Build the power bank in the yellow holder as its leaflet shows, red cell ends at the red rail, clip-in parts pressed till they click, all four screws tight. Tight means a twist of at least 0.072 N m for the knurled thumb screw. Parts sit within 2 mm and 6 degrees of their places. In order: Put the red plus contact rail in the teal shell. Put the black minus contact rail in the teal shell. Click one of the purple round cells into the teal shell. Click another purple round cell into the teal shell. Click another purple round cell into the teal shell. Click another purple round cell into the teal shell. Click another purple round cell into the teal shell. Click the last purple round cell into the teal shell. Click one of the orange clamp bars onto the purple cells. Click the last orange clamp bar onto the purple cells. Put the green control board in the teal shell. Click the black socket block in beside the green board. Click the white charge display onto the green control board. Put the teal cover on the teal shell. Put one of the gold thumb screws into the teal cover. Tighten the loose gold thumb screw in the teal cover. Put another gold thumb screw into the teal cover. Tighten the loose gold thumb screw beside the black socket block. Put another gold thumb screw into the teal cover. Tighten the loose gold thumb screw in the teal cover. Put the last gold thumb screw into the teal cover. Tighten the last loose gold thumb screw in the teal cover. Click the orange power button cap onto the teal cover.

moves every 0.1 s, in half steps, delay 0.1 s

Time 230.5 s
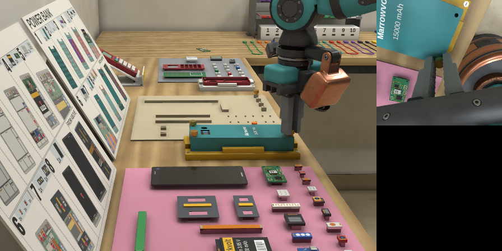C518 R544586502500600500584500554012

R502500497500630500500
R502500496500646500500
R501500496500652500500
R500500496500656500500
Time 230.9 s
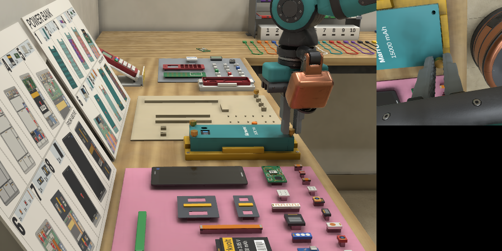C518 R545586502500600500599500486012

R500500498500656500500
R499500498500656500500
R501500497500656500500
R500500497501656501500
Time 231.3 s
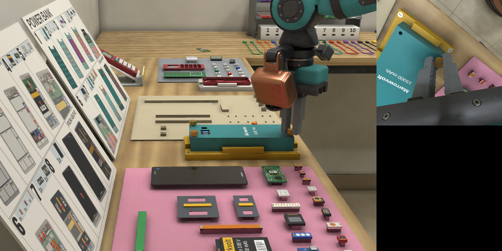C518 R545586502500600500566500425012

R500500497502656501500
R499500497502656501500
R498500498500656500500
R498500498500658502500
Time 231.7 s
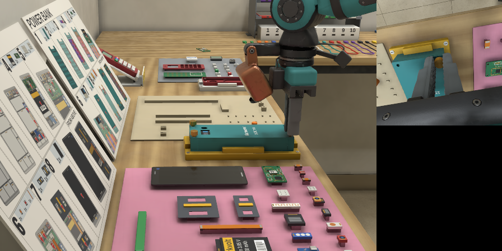C518 R545586502500600500490500400012

R498500498500658502500
R499500498501656502500
R499500498500656500500
R500500500500656500500
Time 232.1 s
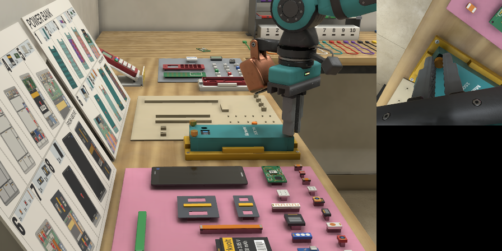C518 R545586502500600500421500439012

R500500500500656500500
R500500500500656500500
R500500500500656500500
R500500500500656500500
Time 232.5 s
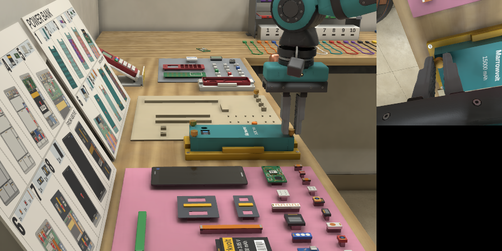C518 R545586502500600500403500526012

R500500500500656500500
R500500500500656500500
R502500499500656500500
R501498498500656500500
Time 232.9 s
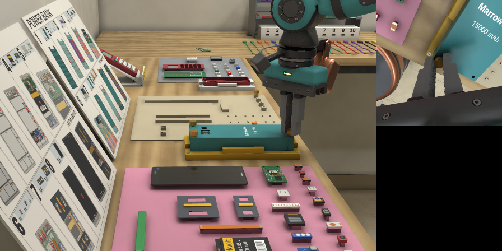C518 R544586502499600500444500583012

R503498499500628500500
R502498499498584499500
hold
hold
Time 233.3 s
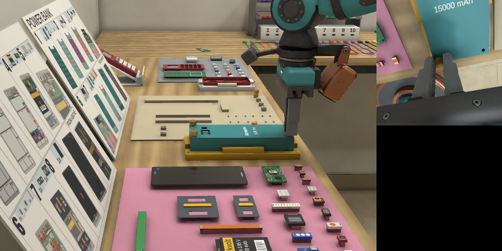C518 R544586502500600500504500600012

R502498498500506500500
hold
hold
hold
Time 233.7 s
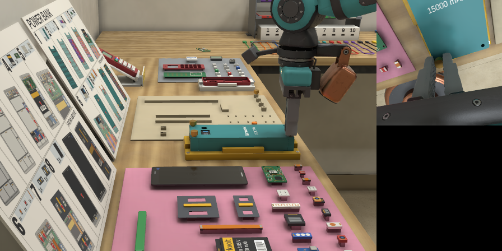C518 R544586502500600500508500600012

R502498498500500500510
R502498498500500500509
hold
hold
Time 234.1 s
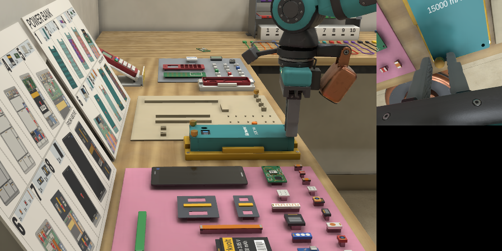C518 R544586502500600500508500600021

hold
R502498500500472500500
R502498500500428500500
R502498500500386500500
R500498498500360500500
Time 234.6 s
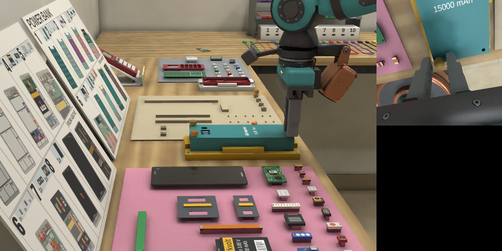C518 R545586502500600500472500596021

R500498498500350500500
R501498498500346500500
R501496498502346501500
R501496499501346501500
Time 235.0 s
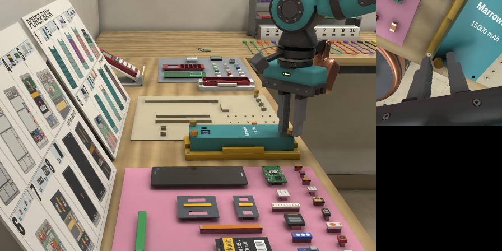C518 R544586502500600500417500555021

R503496498501346502500
R504498498500344500500
R502498498500344500500
R502498498500344500500
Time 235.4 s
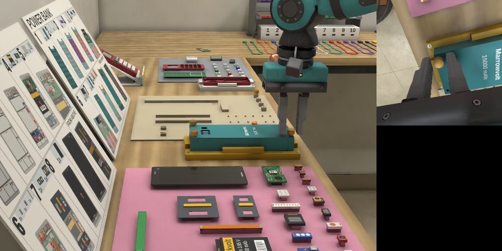C518 R544586502500600500406500467021

R500496498500346500500
R503496499502346501500
R501496498502346501500
R501498499501346501500
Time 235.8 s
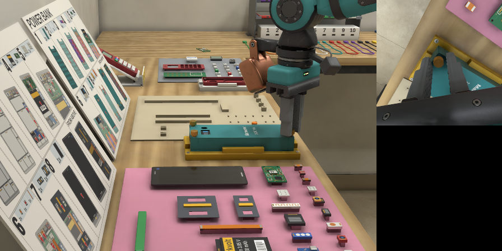C518 R544586502500600500450500413021

R502498499500346500500
R502498499500344500500
R502498500500344500500
R502496498500344500500
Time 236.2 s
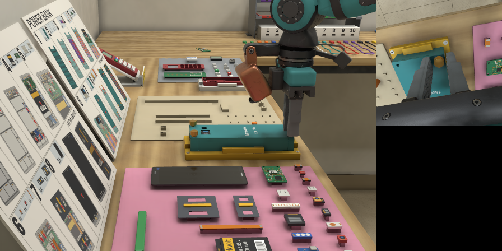C518 R544586502500600501529501404021

R501496498500346500500
R501496498500346500500
R501498498500346500500
R502498499500346500500
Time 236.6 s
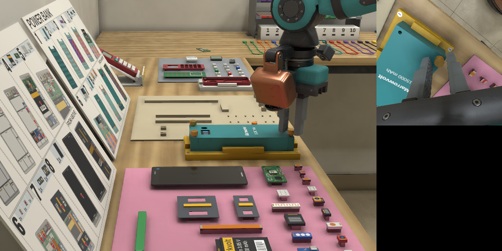C518 R544586502499600500594501465021

R502498499500346500500
R502498499500344500500
R500498500500358500500
R500498498500398498500
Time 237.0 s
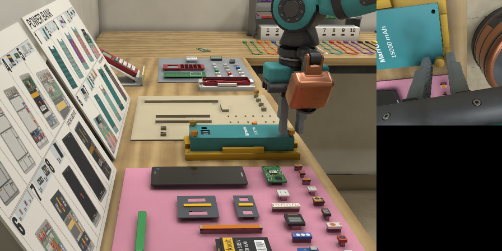C518 R545586502499600500594501534021

R501496498501444498479
hold
hold
hold
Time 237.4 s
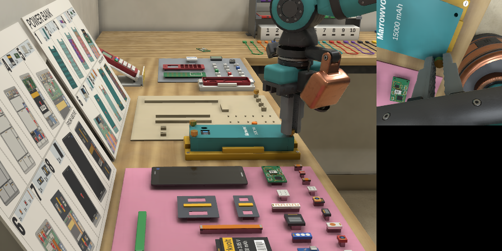C518 R544586502500600500583500556012

R501496498500512500500
R501496498500554500500
R501496498500598500500
R501496498500632500500
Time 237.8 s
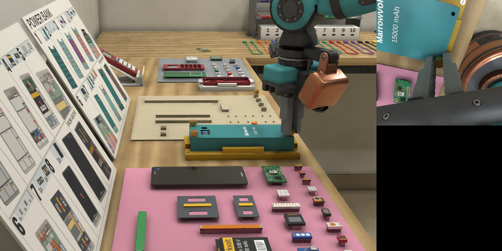C518 R545586502500600500595500530012

R501496498500646500500
R500498498500652500500
R500498498500654500500
R500498498500654500500
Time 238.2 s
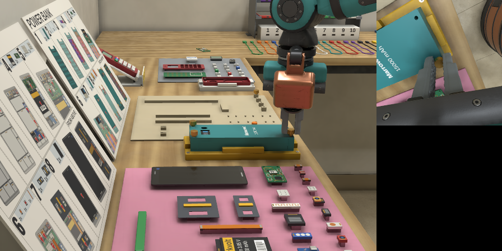C518 R545586502500600500592500462012

R499496498501654502500
R501496497501654502500
R500496497501656501500
R499496497502656501500
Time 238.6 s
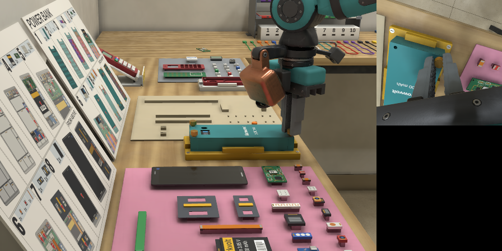C518 R545586502500600500536500407012

R499496497500656500500
R498496498500654500500
R500496498500654500500
R499496498501654502500
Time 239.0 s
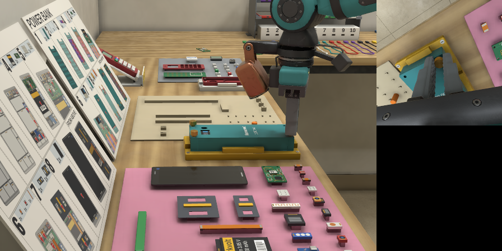C518 R545586502500600500456500410012

R499498498501656502500
R499496498501656502500
R500496500500656500500
R500496500500654500500
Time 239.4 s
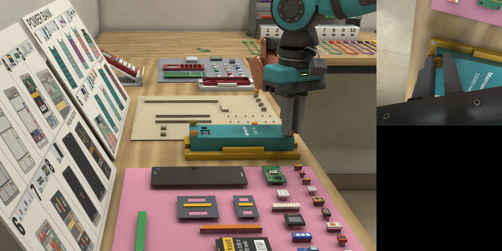C518 R545586502500600500402500481012

R500496500500654500500
R500496498500654500500
R500496498500654500500
R499496498500654500500
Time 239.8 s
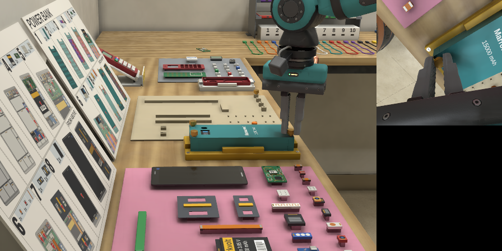C518 R544586502500600500413500549012

R502496499500656500500
R502496499500656500500
R501496498500652500500
R501496498500618500500
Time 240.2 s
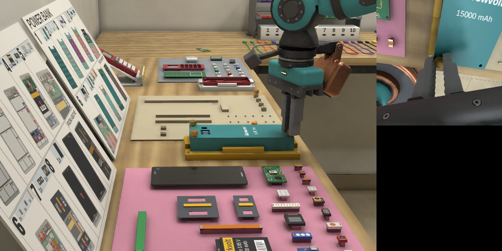C518 R544586502500600500486499599012

R500496498500574500500
hold
hold
hold
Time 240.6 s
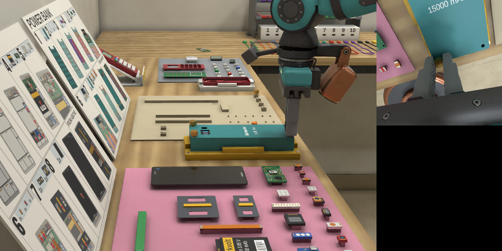C518 R544586502500600501508499600012

hold
R502496498500500500510
R502496498500500500509
hold
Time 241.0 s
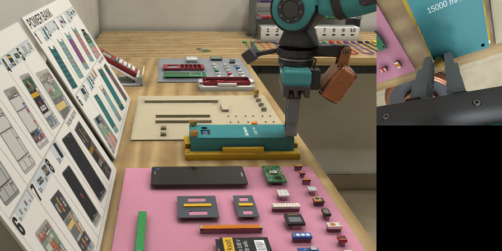C518 R544586502500600501509500600022

hold
R502498500500496500500
R502498500500464500500
R502498500500418500500
R502498498500380500500
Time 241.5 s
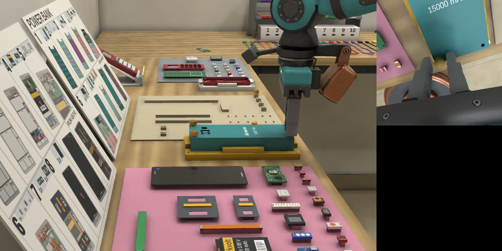C518 R544586502500600500501500600021

R502498498500358500500
R500498498500350500500
R501498498500346500500
R501496498500344500500
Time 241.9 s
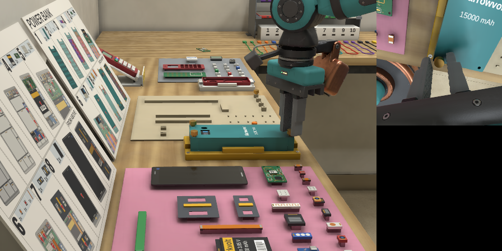C518 R544586502500600500427500568021

R501496499500344500500
R502496499501346502500
R501498497501346502500
R502498498500346502500
